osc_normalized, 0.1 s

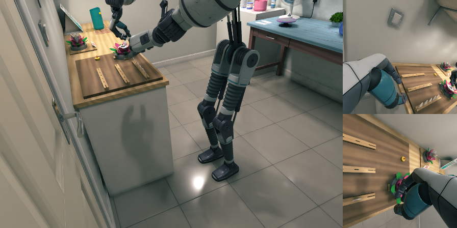R 451 -432 1005, -58 -9 -81, 59 -73 -34, 16, tips 21 40 153, 34 76 155, 9 76 154. L 512 111 1080, -25 -79 -57, -97 20 14, 16, tips 22 -32 153, 23 -83 155, 9 -55 92. Base. Camera 791 1078 1398, -31 -77 -56, -91 41 -7

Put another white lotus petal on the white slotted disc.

[0.011, 0.086, 0.001, -0.009, 0.024, 0.201, 0.73, 0.000, 0.000, 0.000, 0.000, 0.000, 0.000, 0.000, 0.000, 0.000, 0.000, 0.000, 0.000, 0.000, 0.000, 0.000, 0.72, 0.000, 0.000, 0.000, 0.000, 0.000, 0.000, 0.000, 0.000, 0.000, 0.000, 0.000, 0.000]
